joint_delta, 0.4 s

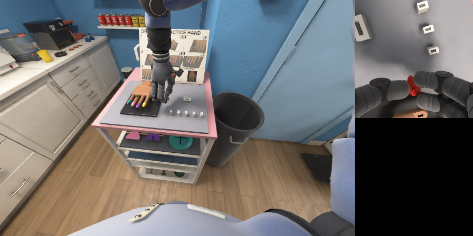R joints 126 15 -105 118 -69 29 38, 580 73 76, 0 0 -100, -91 41 0, 6, tips 0 -17 159, 15 9 160, -15 15 160. Torso joints 477. Camera 134 0 431, 67 2 -74, 3 -100 0

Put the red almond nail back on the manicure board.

R490523462478504485419494t500503498i500498500m500499499
